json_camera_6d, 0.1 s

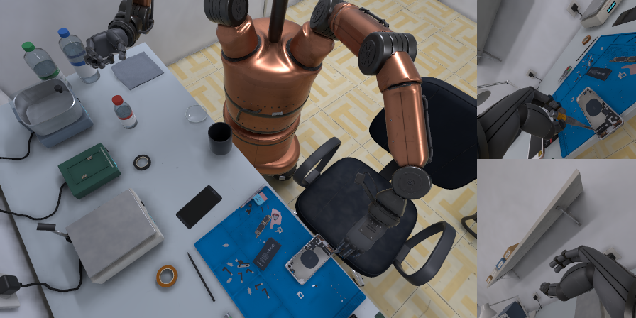R -265 -208 563, 50 70 -52, -87 35 -35, 29, tips 13 18 105, 20 60 105, 5 60 105, -9 34 55. L 256 212 662, -11 62 78, 69 -52 51, 5, tips 7 -30 102, 18 -47 105, 5 -49 106, -8 -26 62. Camera 793, 3 -47 -88
{"right": {"position": [-0.265, -0.208, 0.563], "rotation": [0.062, -0.624, -0.779, -0.867, 0.354, -0.352], "gripper": 0.029, "thumb": [0.013, 0.018, 0.105], "index": [0.020, 0.060, 0.105], "middle": [0.005, 0.060, 0.105], "ring": [-0.009, 0.034, 0.055]}, "left": {"position": [0.256, 0.212, 0.662], "rotation": [-0.718, -0.593, 0.365, 0.687, -0.517, 0.511], "gripper": 0.005, "thumb": [0.007, -0.030, 0.102], "index": [0.018, -0.047, 0.105], "middle": [0.005, -0.049, 0.106], "ring": [-0.008, -0.026, 0.062]}}

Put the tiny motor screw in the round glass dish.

{"right": {"position": [-0.264, -0.208, 0.563], "rotation": [0.063, -0.624, -0.779, -0.866, 0.354, -0.353], "gripper": 0.030, "thumb": [0.013, 0.018, 0.105], "index": [0.020, 0.060, 0.105], "middle": [0.005, 0.061, 0.105], "ring": [-0.009, 0.034, 0.055]}, "left": {"position": [0.256, 0.212, 0.663], "rotation": [-0.827, -0.476, 0.299, 0.556, -0.616, 0.558], "gripper": 0.000, "thumb": [0.010, -0.035, 0.101], "index": [0.018, -0.042, 0.103], "middle": [0.005, -0.046, 0.105], "ring": [-0.008, -0.026, 0.062]}}
